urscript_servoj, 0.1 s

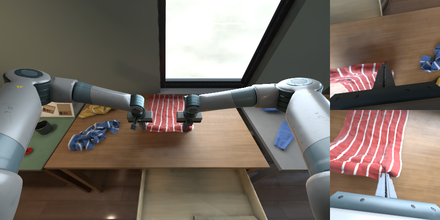R joints 85 30 -110 107 -115 69 -95, 603 -125 951, 22 0 -98, 0 -100 0, 2. L joints 90 29 -116 108 67 -64 87, 603 130 952, 22 0 -98, 0 100 0, 3. Torso joints 853. Base. Head 0 45. Camera 138 0 1580, 70 0 -71, 0 -100 0
servoj([1.4882, 0.5297, -1.9147, 1.8751, -2.0051, 1.1966, -1.6654]) # right
rq_move(250) # right
servoj([1.5690, 0.5121, -2.0273, 1.8807, 1.1711, -1.1109, 1.5117]) # left
rq_move(250) # left
set_torso([0.853])
set_base([0.000, 0.000, 0.0000])
set_head([0.0011, 0.7869])

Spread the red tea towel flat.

servoj([1.4304, 0.5235, -1.9303, 1.8644, -1.9195, 1.1897, -1.6968]) # right
rq_move(255) # right
servoj([1.5074, 0.5060, -2.0419, 1.8720, 1.2565, -1.1019, 1.4747]) # left
rq_move(247) # left
set_base([0.000, 0.000, -0.0001])
set_head([0.0011, 0.7844])
